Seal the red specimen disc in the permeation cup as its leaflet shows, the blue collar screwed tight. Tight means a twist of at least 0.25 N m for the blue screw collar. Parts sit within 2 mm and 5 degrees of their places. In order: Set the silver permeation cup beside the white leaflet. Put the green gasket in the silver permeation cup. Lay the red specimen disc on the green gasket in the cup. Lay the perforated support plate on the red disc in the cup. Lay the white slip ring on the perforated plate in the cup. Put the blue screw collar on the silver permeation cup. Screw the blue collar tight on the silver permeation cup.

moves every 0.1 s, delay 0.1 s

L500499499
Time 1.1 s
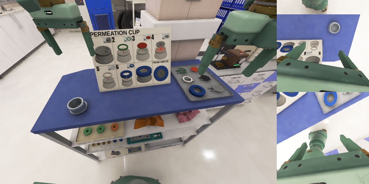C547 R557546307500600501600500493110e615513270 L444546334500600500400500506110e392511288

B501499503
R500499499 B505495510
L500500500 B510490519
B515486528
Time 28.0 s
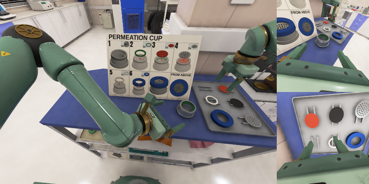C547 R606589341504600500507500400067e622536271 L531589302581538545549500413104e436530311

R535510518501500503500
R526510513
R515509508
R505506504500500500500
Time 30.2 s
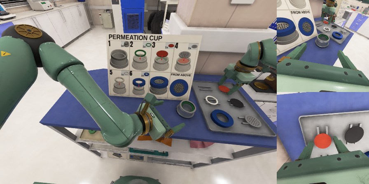C547 R621604349500600500506500400067e619544276 L531589302581538545549500413104e436530311

hold
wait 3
R500497500
R499493499
R496488497
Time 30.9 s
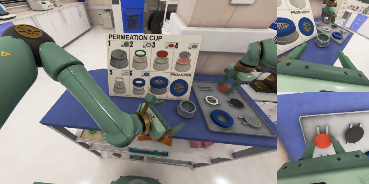C547 R621604349500600500506500400055e619544277 L531589302581538545549500413104e436530311

R491484494500500499500
R482484489500500498500
R473485485500500497500
R465488479500500496500
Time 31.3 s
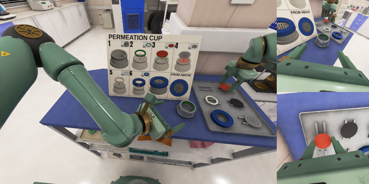C547 R618599347501600500506500400055e620541274 L531589302581538545549500413104e436530311

R459490476500500495500
R455492474500500495500
R454492474500500496500
R454493474499500496500
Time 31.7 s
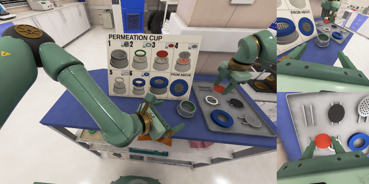C547 R600594338509600502506501400055e623538270 L531589302581538545549500413104e436530311

R454493474499500495500
R454493474499499495500
R454493474500499495500
R455494474500500496500
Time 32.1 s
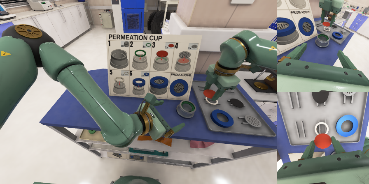C547 R581591327516599502507501400055e621536273 L531589302581538545549500413104e436530311

R458495476500500496500e482497520
R465497480499500496500e483500519
R472499484499500497500
R483501490
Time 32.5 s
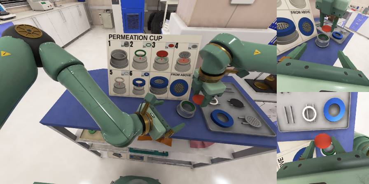C547 R566589318522598502507501400055e615535280 L531589302581538545549500413104e436530311

R491502495
R496502498500500500500
hold
hold
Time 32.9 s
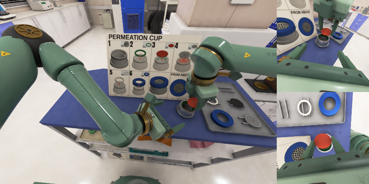C547 R559590315524597502507500400055e612535283 L531589302581538545549500413104e436530311

R500499499
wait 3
R499501499
R497503499
R495506499500500499500
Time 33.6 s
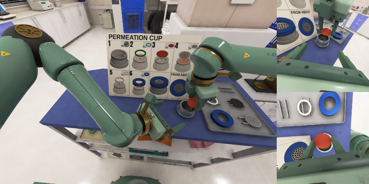C547 R559590315524597502507500400055e612535283 L531589302581538545549500413104e436530311

R493508499
R492508499500500499500
R492507499
R493505499
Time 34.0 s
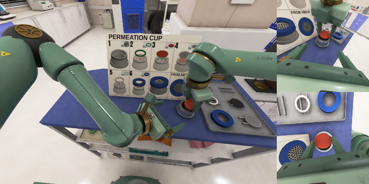C547 R557593314525597502507500400055e609537285 L531589302581538545549500413104e436530311

R494502499
hold
R498500500
hold
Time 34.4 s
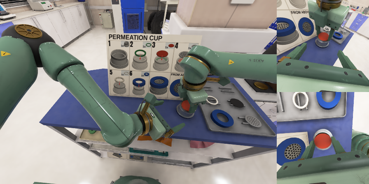C547 R554594314525597502507500400055e607537287 L531589302581538545549500413104e436530311

hold
hold
R499500499500500500514
R499500499500500500512
hold
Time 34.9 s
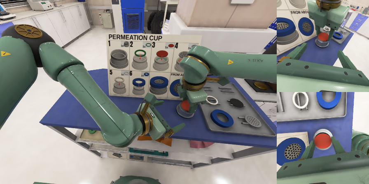C547 R554595314526597502507500400056e607537287 L531589302581538545549500413104e436530311

hold
R500499500
hold
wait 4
R500496499
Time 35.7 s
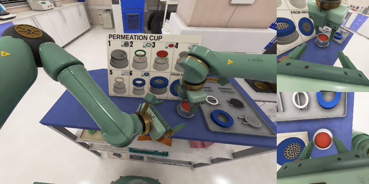C547 R554595314525597502507500400067e607537287 L531589302581538545549500413104e436530311

R501493499
R507490498
R514490497500500501500
R525491494500500503500
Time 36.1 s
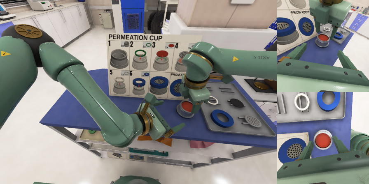C547 R556592314525597502507500400067e608536286 L531589302581538545549500413104e436530311

R534493492500500504500
R542496491500500505500
R548499489500501505500
R550501489499501505500
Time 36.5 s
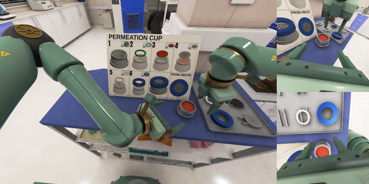C547 R568589311520598502507501400067e620535274 L531589302581538545549500413104e436530311

R550501489499500505500
R550501489500500505500
R550501489500500505500
R550501489499500505500
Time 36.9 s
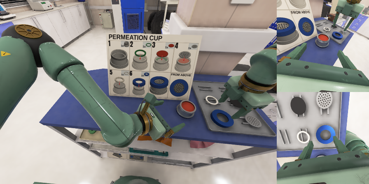C547 R592590306511599501507501400067e632538253 L531589302581538545549500413104e436530311

R549501489499500504500
R547502490500500504500
R544503491500500504500
R536505493500501503500
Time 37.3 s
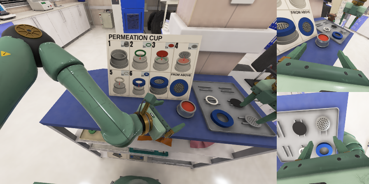C547 R613591302503600501507501400067e637542236 L531589302581538545549500413104e436530311

R526506495500501502500
R514505497500500501500
R506504498
hold
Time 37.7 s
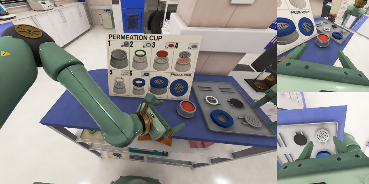C547 R622594300500600501507501400067e637543229 L531589302581538545549500413104e436530311

hold
hold
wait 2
R500502500
R500506500
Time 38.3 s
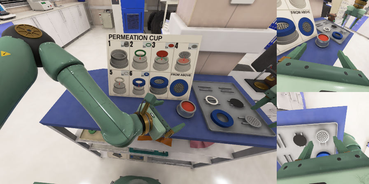C547 R622594300500600501507501400067e637544229 L531589302581538545549500413104e436530311

R500511500
R500515500
R500517501
R500517501499500500500
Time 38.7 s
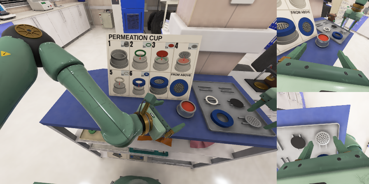C547 R622598300500600500507500400067e637544229 L531589302581538545549500413104e436530311

R500512500
R499507500
R499503500
hold
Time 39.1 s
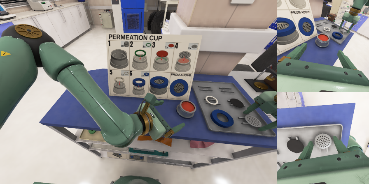C547 R622604300500600499507499400067e637544230 L531589302581538545549500413104e436530311

hold
R500500499501500500482
hold
R500499499500500500500
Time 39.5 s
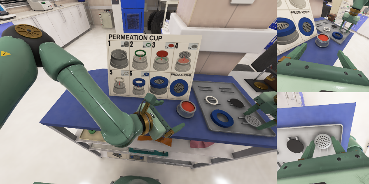C547 R622604300500600500507500400055e637544230 L531589302581538545549500413104e436530311

hold
hold
hold
R499496500
R499492500
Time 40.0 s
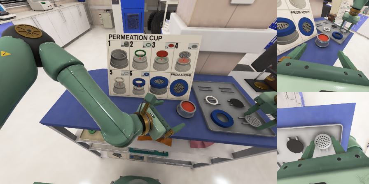C547 R622604300500600500507500400054e637544230 L531589302581538545549500413104e436530311

R494487501
R487484502500500499500
R476483505500500497500
R466484508500500496500
